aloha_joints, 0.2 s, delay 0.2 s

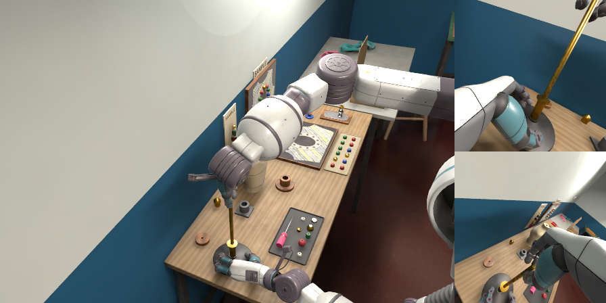R joints 110 -10 -101 76 75 -111 141, 648 249 1081, -1 -2 -100, 52 -85 1, 17, tips 21 39 153, 33 77 154, 9 77 155. L joints 1 19 -4 112 -10 -28 91, 628 258 815, 68 -50 -53, -66 -73 -15, 70, tips 24 -14 153, 30 -102 155, 8 -105 154. Torso joints 530. Base. Camera 127 926 1919, 48 -63 -61, -81 -59 -4
[0.016, 0.329, -0.070, 1.949, -0.170, -0.485, 1.581, 0.59, 0.024, -0.014, 0.153, 0.030, -0.102, 0.155, 0.008, -0.105, 0.154, 1.920, -0.182, -1.756, 1.318, 1.315, -1.931, 2.457, 0.14, 0.021, 0.039, 0.153, 0.033, 0.077, 0.154, 0.009, 0.077, 0.155, 0.530, 0.000, 0.000, 0.000]

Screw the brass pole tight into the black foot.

[0.020, 0.331, -0.074, 1.944, -0.164, -0.493, 1.581, 0.58, 0.021, -0.013, 0.153, 0.030, -0.103, 0.155, 0.006, -0.103, 0.154, 1.900, -0.007, -1.716, 1.609, 1.023, -1.656, 1.921, 0.14, 0.022, 0.039, 0.153, 0.033, 0.077, 0.154, 0.009, 0.076, 0.154, 0.529, 0.000, 0.000, 0.000]
